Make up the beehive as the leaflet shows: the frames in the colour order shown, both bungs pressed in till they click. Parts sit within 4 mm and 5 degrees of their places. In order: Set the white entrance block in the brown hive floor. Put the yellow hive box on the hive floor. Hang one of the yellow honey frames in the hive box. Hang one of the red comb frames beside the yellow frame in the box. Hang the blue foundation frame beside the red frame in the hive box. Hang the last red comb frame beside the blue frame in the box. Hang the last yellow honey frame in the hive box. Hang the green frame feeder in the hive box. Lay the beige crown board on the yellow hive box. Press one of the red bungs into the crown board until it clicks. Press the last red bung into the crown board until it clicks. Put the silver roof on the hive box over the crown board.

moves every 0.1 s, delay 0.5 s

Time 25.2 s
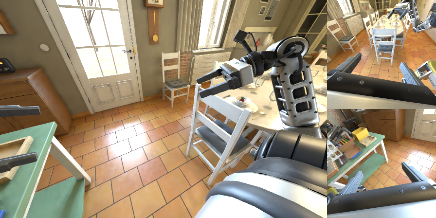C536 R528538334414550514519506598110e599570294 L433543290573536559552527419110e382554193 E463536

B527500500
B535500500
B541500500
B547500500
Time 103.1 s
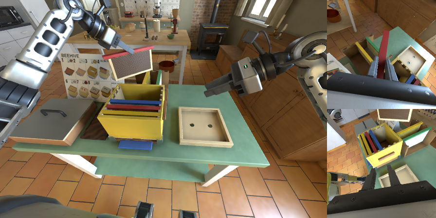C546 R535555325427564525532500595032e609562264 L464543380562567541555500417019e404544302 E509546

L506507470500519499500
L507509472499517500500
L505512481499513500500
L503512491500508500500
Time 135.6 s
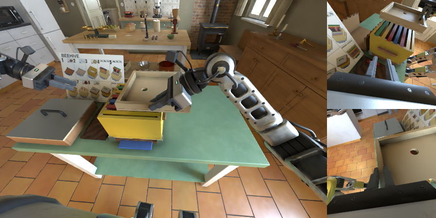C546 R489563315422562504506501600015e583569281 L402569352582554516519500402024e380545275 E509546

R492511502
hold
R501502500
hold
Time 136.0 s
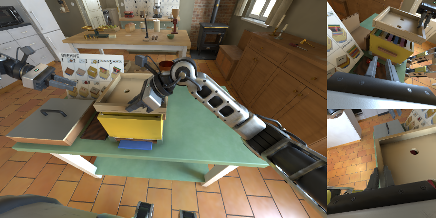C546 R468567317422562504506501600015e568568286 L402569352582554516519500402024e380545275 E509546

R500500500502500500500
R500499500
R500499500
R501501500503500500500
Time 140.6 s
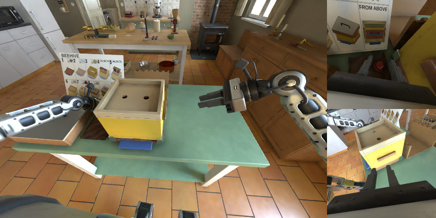C546 R533568325421555528533499595028e609571254 L421615372534566567589500455047e381554271 E509546

L500500500500500500460
L500500500500500500460
L500500500500500500467
hold
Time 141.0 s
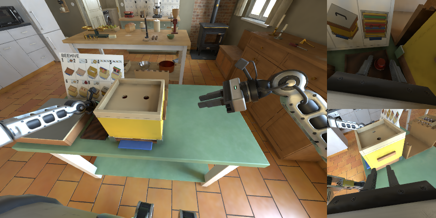C546 R533568325421555528533499595028e609571254 L421621372534566567589500455047e382557272 E509546

L500498500
L500488500
L499476499
L499463497
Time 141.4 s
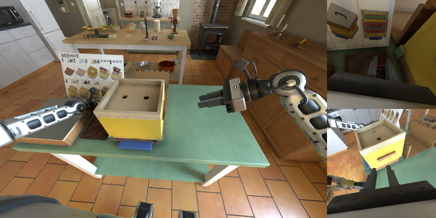C546 R533568325421555528533499595028e609571254 L421621372534566567589500455021e382557272 E509546

L499454495
L500450493
L501449491500501499500
L503450490500502499500
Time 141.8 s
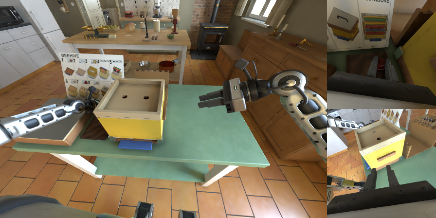C546 R533568325421555528533499595028e609571254 L421617372534566568589500455021e382556271 E509546

L505449490500503500500
L508450489
L512451489499502500500
L519454488500502500500
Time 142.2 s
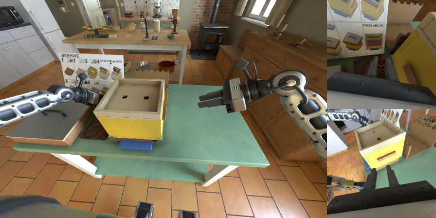C546 R533568325421555528533499595028e609571254 L421597370534566568589500455021e377547268 E509546

L526458487500502500500
L534466487500502499500
L542475487500502499500
L547487487500502500500
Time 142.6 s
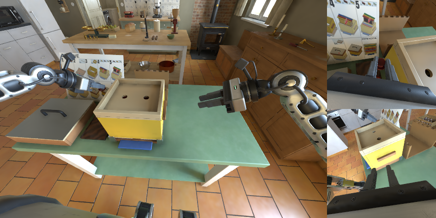C546 R533568325421555528533499595028e609571254 L423575365536566566588500453021e374537263 E509546

L550496487500502500500
L550504487500502500500e516516528
L550509487500502500500
L549514487500502500500
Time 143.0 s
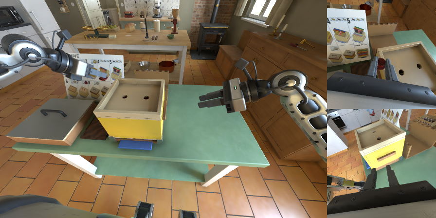C546 R533568325421555528533499595028e609571254 L436558359538566565587500450021e374536264 E509546

L546517487500502500500
L540518487
L533518489
L521517493
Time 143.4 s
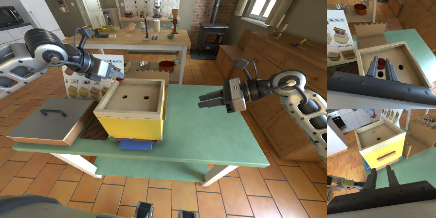C546 R533568325421555528533499595028e609571254 L455557354539566564585500448021e380543275 E509546

L510515496
L503509498
hold
hold
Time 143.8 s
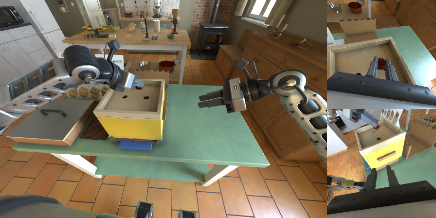C546 R533568325421555528533499595028e609570254 L477565347541566563584500446021e390551287 E509546

hold
L500504500
L500508500
L500510500
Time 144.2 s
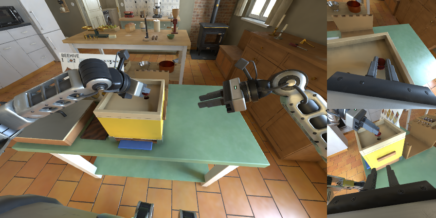C546 R533568325421555528533499595028e609570254 L481569346541566563584500446021e394556289 E509546

L500510500
L500511500
L500511500
L500514500
L500518500
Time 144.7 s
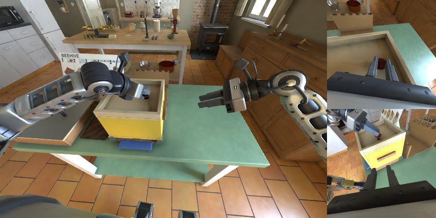C546 R533568325421555528533499595028e609571254 L481572346541566563584500446021e393557288 E509546

L500517500
hold
L500510500
L500506500
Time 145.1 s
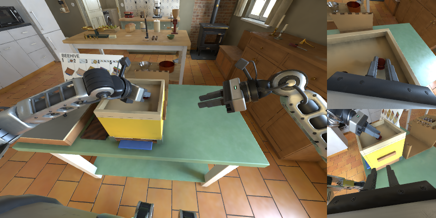C546 R533568325421555528533499595028e609571255 L481575346541564565584500446021e393558287 E509546

L500502500497500501500
L500500500
L500499500
hold
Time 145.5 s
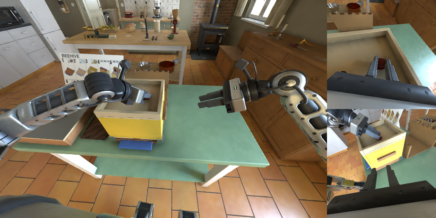C546 R533568325421555528533499595028e609571255 L481576346542563565584500446021e392559286 E509546

hold
hold
L500499499500500500513
hold
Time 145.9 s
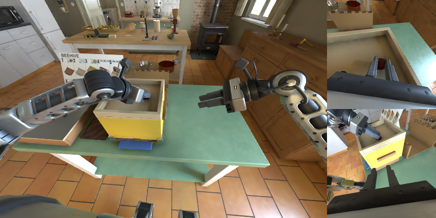C546 R533568325421555528533499595028e609570254 L481576346541565564584500446021e393558286 E509546

hold
hold
L499498500
L499489500
L497478501e499487506
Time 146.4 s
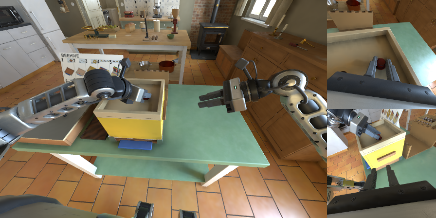C546 R533568325421555528533499595028e609570254 L481575346541565564584500446034e393558287 E509546

L488470502
L475468504500499500503
L463471507500499500500
L455478510500499500500
L450486511500499500500
